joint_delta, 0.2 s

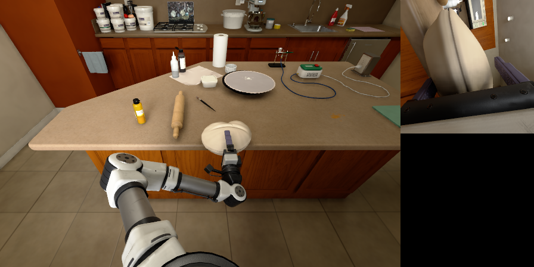R joints -41 82 125 123 35 -96 -24, 773 -107 964, 99 3 15, -15 0 99, 105. Torso joints 680. Base. Head 0 42. Camera 254 0 1479, 74 0 -67, 0 -100 0

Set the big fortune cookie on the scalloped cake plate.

R499500498501494503501505 B500500500
